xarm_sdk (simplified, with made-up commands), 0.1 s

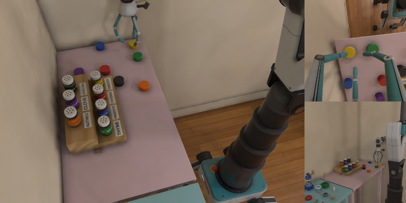R 417 -569 60, 0 0 -100, 56 83 0, 58, tips 0 -36 199, 31 18 200, -31 18 199. Base. Camera 528 386 796, -14 -60 -79, -97 22 0
arm.set_servo_cartesian([417.4, -569.0, 59.6, 179.7, 0.0, 146.0])
arm.set_gripper_position(284)
arm.move_thumb(0.0, -35.7, 199.4)
arm.move_index(30.8, 18.0, 199.7)
arm.move_middle(-30.7, 18.1, 199.2)
base.move(0.0, 0.0, 0.0)

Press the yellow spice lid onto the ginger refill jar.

arm.set_servo_cartesian([400.0, -591.3, 47.0, 179.8, -0.1, 142.3])
arm.set_gripper_position(285)
arm.move_index(30.7, 17.4, 199.9)
arm.move_middle(-30.9, 17.9, 199.3)
base.move(-0.1, 0.0, 0.0)
